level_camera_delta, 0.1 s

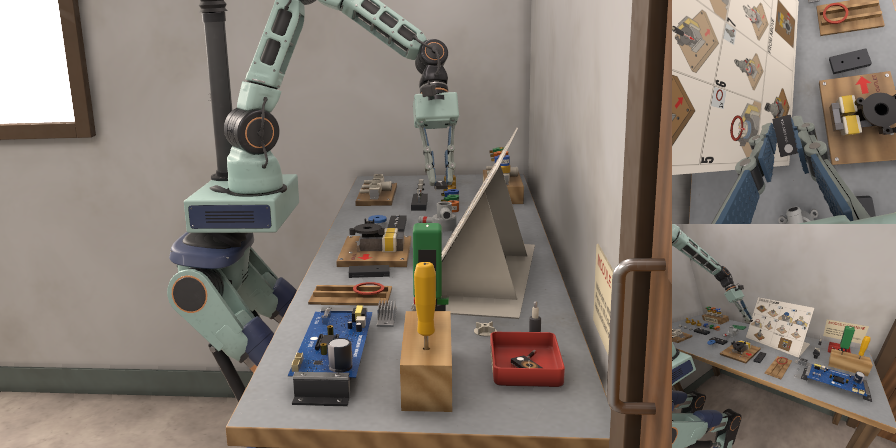R 210 387 1694, 0 86 -51, -100 0 0, 23. Base. Camera 556, -1 28 96, 100 5 0

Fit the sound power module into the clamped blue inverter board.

R500500500500500500477 B494469500
